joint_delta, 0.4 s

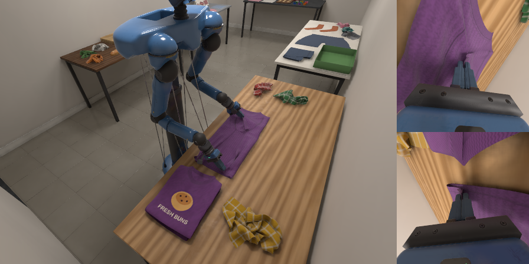R joints 4 -28 119 3 -48 -95, 417 -227 827, 69 0 -72, -72 0 -69, 5. L joints -15 -40 127 -36 -59 -33, 317 268 837, 59 36 -72, 62 37 69, 4. Torso joints 690. Base. Camera 715 -889 1798, -41 60 -68, 84 54 -4

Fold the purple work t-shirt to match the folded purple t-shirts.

R514490506514504480495 L451475500465492564496 B500500500
